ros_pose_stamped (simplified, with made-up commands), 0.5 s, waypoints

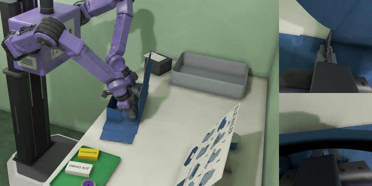R 546 -95 794, 24 40 -89, 28 -90 -33, 18. L 500 92 782, 60 15 -79, 25 -97 0, 6. Base. Camera 1028 -1306 1670, -30 81 -51, 92 39 7
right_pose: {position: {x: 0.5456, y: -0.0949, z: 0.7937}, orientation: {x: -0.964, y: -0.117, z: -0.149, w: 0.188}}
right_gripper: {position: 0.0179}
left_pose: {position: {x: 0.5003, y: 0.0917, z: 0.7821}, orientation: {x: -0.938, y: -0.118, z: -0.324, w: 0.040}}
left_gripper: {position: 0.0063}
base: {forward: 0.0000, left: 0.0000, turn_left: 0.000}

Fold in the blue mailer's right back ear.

right_pose: {position: {x: 0.5427, y: -0.1395, z: 0.8137}, orientation: {x: -0.963, y: -0.119, z: -0.147, w: 0.192}}
right_gripper: {position: 0.0439}
left_pose: {position: {x: 0.5030, y: 0.0901, z: 0.7752}, orientation: {x: -0.939, y: -0.117, z: -0.322, w: 0.041}}
left_gripper: {position: 0.0005}
base: {forward: -0.0001, left: 0.0000, turn_left: 0.001}
